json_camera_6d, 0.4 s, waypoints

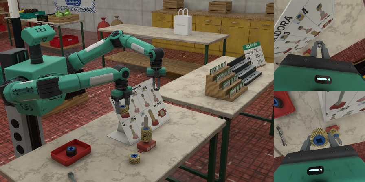R -76 99 1605, 3 93 37, 71 -28 65, 57. L 119 -23 1837, 3 93 37, 100 -3 -1, 16. Base. Camera 919, -3 -93 -36
{"right": {"position": [-0.076, 0.099, 1.605], "rotation": [-0.708, -0.246, 0.662, 0.705, -0.284, 0.650], "gripper": 0.057}, "left": {"position": [0.119, -0.023, 1.837], "rotation": [-0.004, -0.366, 0.930, 0.999, -0.032, -0.009], "gripper": 0.016}, "base": [0.000, 0.000, 0.000]}

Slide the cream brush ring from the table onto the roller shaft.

{"right": {"position": [0.045, 0.085, 1.610], "rotation": [-0.680, -0.254, 0.687, 0.732, -0.275, 0.623], "gripper": 0.053}, "left": {"position": [0.120, -0.024, 1.838], "rotation": [-0.004, -0.366, 0.930, 0.999, -0.032, -0.009], "gripper": 0.000}, "base": [0.000, 0.000, 0.000]}
